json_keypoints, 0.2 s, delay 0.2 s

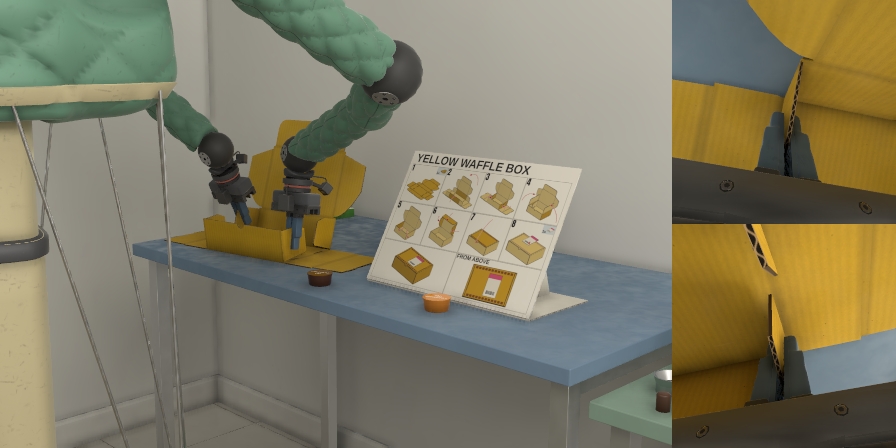R 559 280 40, -13 -6 -99, 40 -92 0, 3. L 553 551 53, 41 16 -90, 39 -92 1, 3. Base. Camera -364 -1690 509, 46 87 -19, 88 -47 -1
{"right": {"points": [575.1, 287.2, 159.2, 554.5, 290.4, 40.4, 563.6, 269.4, 40.5]}, "left": {"points": [503.7, 532.0, 161.1, 557.4, 540.9, 53.5, 548.6, 562.0, 53.3]}, "base": [0.0, 0.0, 0.000]}

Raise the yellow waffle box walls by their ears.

{"right": {"points": [583.2, 313.9, 149.5, 551.0, 311.2, 33.4, 558.8, 292.4, 33.5]}, "left": {"points": [454.8, 533.7, 124.6, 534.4, 555.6, 36.9, 526.5, 574.5, 36.9]}}
